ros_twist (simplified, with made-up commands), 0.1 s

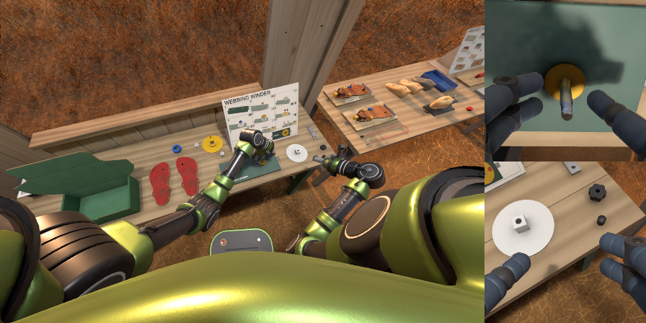R 450 -417 955, 66 -15 -74, -22 -98 0, 57, tips 0 -38 145, 12 36 147, -12 36 147. L 517 -145 855, 0 -3 -100, 21 -98 3, 36, tips 0 27 146, 12 -26 146, -12 -26 147. Base. Head -4 62. Camera 97 -6 1635, 47 -3 -88, -7 -100 0

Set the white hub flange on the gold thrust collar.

right_twist: {linear: {x: 0.190, y: 0.092, z: -0.089}, angular: {x: 0.01, y: 0.20, z: 0.49}}
right_gripper: {position: 0.057}
right_thumb: {thumb_x: 0.000, thumb_y: 0.000, thumb_z: 0.000}
right_index: {index_x: 0.000, index_y: 0.000, index_z: 0.000}
right_middle: {middle_x: 0.000, middle_y: 0.000, middle_z: 0.000}
left_twist: {linear: {x: 0.002, y: 0.020, z: 0.137}, angular: {x: 0.00, y: 0.00, z: 0.00}}
left_gripper: {position: 0.035}
left_thumb: {thumb_x: 0.000, thumb_y: 0.000, thumb_z: 0.000}
left_index: {index_x: 0.000, index_y: 0.000, index_z: 0.000}
left_middle: {middle_x: 0.000, middle_y: 0.000, middle_z: 0.000}
cmd_vel: {linear: {x: 0.000, y: 0.000}, angular: {z: 0.00}}
head: {pan: 0.00, tilt: 0.00}
